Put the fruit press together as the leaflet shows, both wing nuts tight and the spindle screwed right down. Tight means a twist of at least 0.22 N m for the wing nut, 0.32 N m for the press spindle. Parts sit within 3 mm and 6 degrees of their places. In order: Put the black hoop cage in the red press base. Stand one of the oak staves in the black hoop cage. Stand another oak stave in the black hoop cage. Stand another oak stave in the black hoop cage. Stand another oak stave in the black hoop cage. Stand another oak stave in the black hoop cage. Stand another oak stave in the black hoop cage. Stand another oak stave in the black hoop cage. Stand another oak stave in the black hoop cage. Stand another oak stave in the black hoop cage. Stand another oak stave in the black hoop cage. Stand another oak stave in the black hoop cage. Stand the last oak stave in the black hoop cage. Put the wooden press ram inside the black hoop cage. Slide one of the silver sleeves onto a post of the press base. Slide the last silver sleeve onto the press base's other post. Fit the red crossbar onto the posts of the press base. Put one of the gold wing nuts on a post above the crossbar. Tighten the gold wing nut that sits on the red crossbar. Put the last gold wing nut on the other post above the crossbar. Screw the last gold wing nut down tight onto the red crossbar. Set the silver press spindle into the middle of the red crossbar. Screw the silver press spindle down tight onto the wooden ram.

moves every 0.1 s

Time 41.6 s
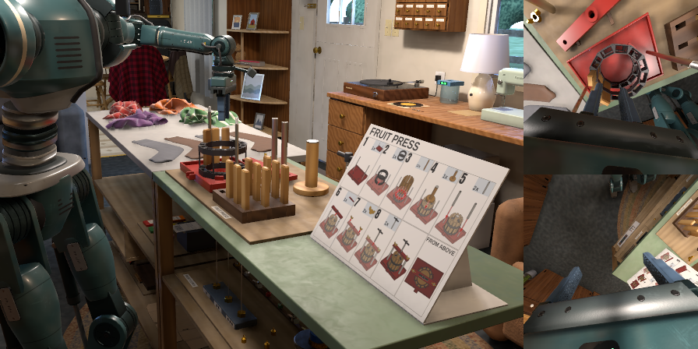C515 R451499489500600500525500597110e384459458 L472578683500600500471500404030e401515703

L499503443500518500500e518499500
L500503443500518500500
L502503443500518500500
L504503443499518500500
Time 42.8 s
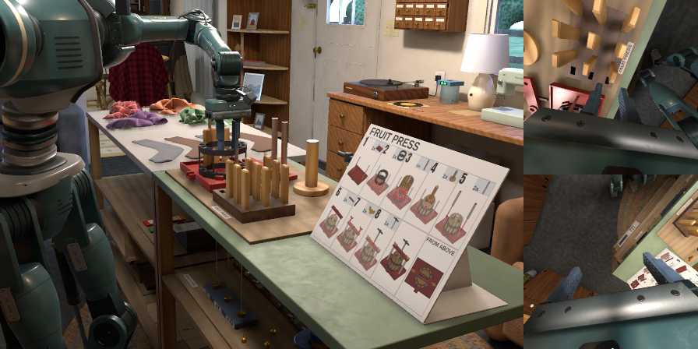C515 R451499489500600499525500597110e384459458 L480586616500600501412500453030e452510683

L504529488499508500500
L501524498
L500515500
L500507500500500499500
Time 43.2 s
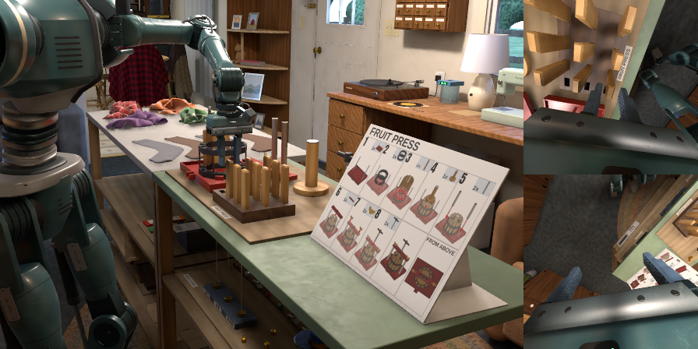C515 R451499489500600499525500597110e384459458 L481594614500600500410500457030e456513679

hold
hold
L500500501
L500500501500500500470
hold
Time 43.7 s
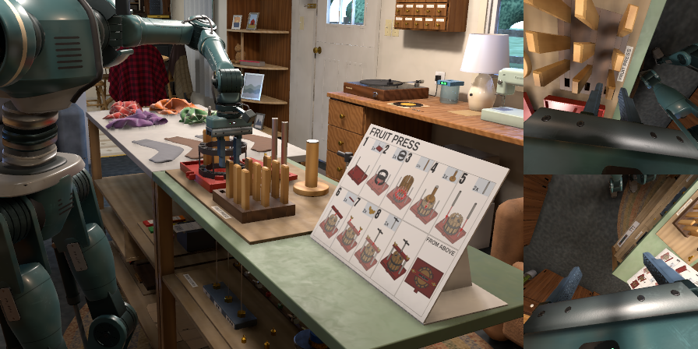C515 R451499489500600500525500597110e384459458 L481595614501600500410501457025e456514679

hold
hold
hold
hold
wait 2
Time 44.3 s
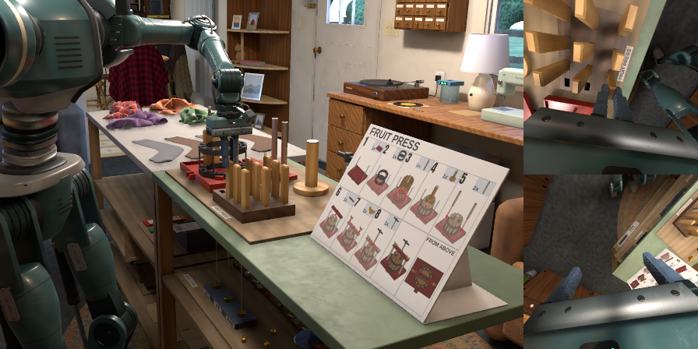C515 R451499489500600500525500597110e384459458 L481595614500600500410501457011e456514679

L500492500
L500481500
L499466502500502500500
L498456506500505500500e488482510
